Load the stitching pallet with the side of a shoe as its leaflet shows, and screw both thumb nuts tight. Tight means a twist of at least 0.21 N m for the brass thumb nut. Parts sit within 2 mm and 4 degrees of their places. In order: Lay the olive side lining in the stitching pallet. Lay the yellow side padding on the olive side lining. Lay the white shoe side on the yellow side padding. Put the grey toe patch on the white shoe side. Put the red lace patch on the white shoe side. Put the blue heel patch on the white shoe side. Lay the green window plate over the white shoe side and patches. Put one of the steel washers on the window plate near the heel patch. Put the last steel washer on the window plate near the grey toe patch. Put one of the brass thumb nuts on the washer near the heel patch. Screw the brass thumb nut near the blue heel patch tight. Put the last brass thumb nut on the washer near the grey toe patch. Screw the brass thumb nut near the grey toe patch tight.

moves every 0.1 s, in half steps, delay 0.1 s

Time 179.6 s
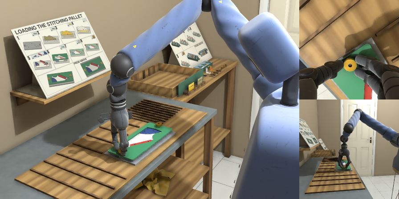C522 R466687584501600500464500593023t500477677i515522678m485523678e554547622

R500500500500498500500i500496500m500496500
R500498498500534500500t500504499i500499500m500499500
R499498496500566500500t500510498i500497499m500497499
R499498496500588500500t500513496i500494498m500494498
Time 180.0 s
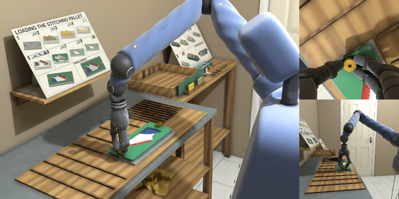C522 R466688584500600500471500596020t500478677i515519678m485520678e555550625

R500498498500596500500i500493497m500493497
R498498500500596500500t500511496i500492497m500492497
R498498500500598500500t500510497m500493498e498524515
R500496498500598500500i500493498
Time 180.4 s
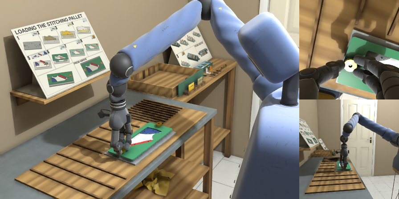C522 R465688584500600500542500591017t500480676i515519677m485520677e555557629

R500496498502596500500i500494498
R500498500500596498500t500509497m500494498e497524511
R500498500500596498500t500508497
R502496500502596500500i500494498m500495498
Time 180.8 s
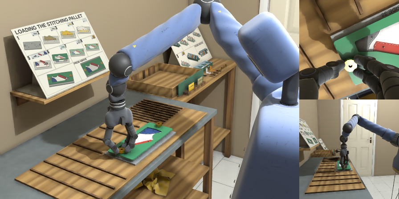C522 R465688584500600499593500538017t500480677i515519678m485520678e555561632

R502498500502596500500i500495498e501524514
R502498500500592500500e501510506
R502496500500590500500m500495499e500504502
R502496500500588500500
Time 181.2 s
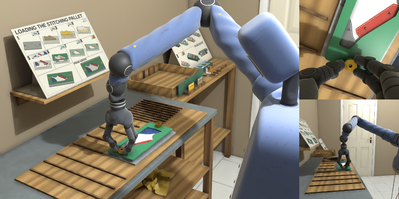C522 R465688585500600500595500467018t500480677i515519677m485520677e556565634

R501498498500588500500e499520511
R501498498500592498500
R501496498500592498500
R501496498500592500500e500522510
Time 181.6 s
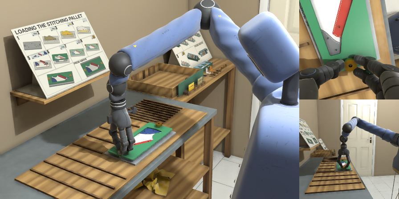C522 R465688585500600500552500414018t500480677i515519678m485520678e556567636

R503496497502592500500
R503496497500594500500e500520508
R501498498500594500500
R501496496500594500500e498520509
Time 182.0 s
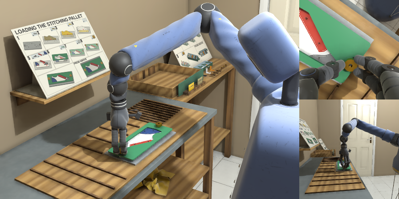C522 R466688585500600500483500401018t500480677i515520678m485520678e556571638

R501496496500592500500
R501498496500592500500e500520508
R501496496500592498500
R501496496500592498500e498518507
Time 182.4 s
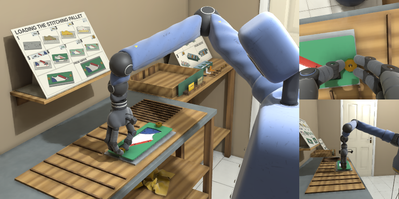C522 R466688585500600500423500436018t500480677i515520677m485520678e556575640

R499496496500592500500
R499496496500594500500t500507498i500495499e500518508
R499496496500594500500t500504499i500498499m500498499
R499496496500594500500t500500499i500501500m500501500e501514506
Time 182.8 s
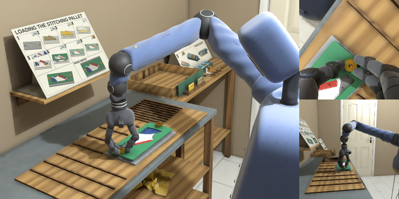C522 R466688584500600500400500503018t500479677i515519678m485520678e556579641

R500498498500580500500t500499500i500502500m500502500
R500496498502544500500t500498500i500503500m500503500
R501498498502514500500t500497500i500504500m500504500
Rt500494499i500506500m500505500
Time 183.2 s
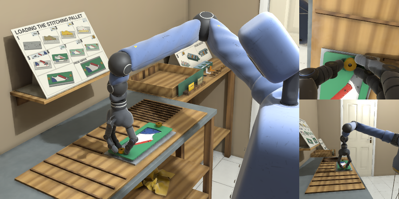C522 R466687584500600500412500547023t500476677i515522678m485522678e555581641

hold
Rt500497500i500502500
R500496498500494500500
R500496498500460500500
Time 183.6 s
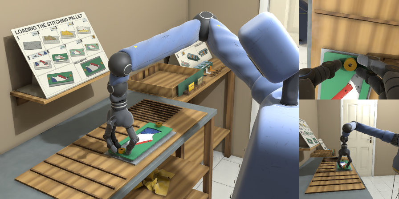C522 R466688584500600500412500547033t500471677i515527678m485526678e555581641

R501498498500424500500t500501500
R502498500500410500500e506490499
R500496500500408500500
R500496500500408500500e503486497
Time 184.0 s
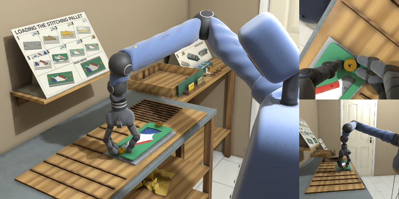C522 R466688584500600500400500493032t500472677i515527678m485527678e555579641

R500496500500408500500
R500498500500408500500e503488497
R500498498500408500500
R498496499500408502500e503486495
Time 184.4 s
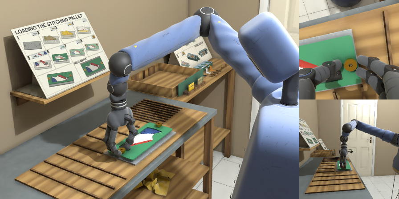C522 R466688585500600500429500429032t500472677i515527678m485527678e556576640

R498496499500408500500
R500496498500406500500e500486494
R499498496500408500500
R500498498500408500500e500486494
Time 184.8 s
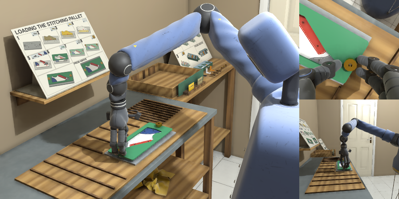C522 R466688585500600500493500400032t500472677i515527678m485527678e556572638

R497498497500408500500
R499496496500408502500e500486494
R499496496500408502500
R499496496500406500500e500484492
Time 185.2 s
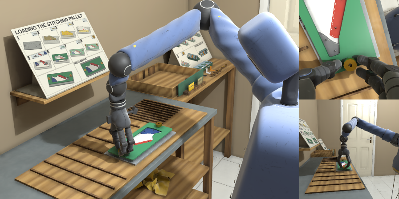C522 R465687585500600500559500420032t500472677i515527678m485527678e555568636

R499498496500404500500
R499496496500404500500e500482490
R501498496500402500500
R501498496500402502500e500482490
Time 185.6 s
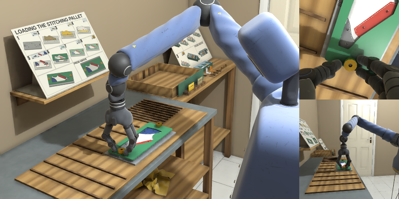C522 R465687584500600500598500480032t500472677i515527678m485527678e555564633

R501498496500402502500
R501494496500404500500e499480488
R503498495500404500500
R501498496500404500500t500505500i500496500m500495500e499482488
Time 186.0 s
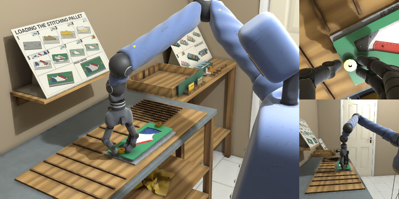C522 R465688584500600500585500553032t500472677i515527678m485527678e555559630

R501496498500404500500
R501496496500406500500t500505500i500496500m500495500
R503498497500424500500t500505500i500496500m500495500e502510508
R501496498500452502500t500505500i500496500m500495500e504524517
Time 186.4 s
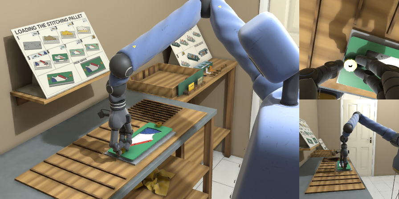C522 R465688584500600500530500595022t500477677i515523678m485522678e554554627

R500498500500490500500t500501500i500496500m500501500
R500500498500526500500i500495500
R499500496500560500500t500506498i500499500m500496499
R500500498500584500500t500514495i500494498m500489497
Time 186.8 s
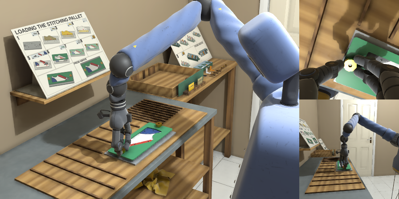C522 R465688584500600500531500595020t500478677i515519678m485522678e555557630

R500500500500594500500t500520492i500489495m500483494e500524515
R500498500500596500500t500521491i500486495m500483494
R500498500500598500500t500521491i500487495m500483494
R500498500500598500500e499524513
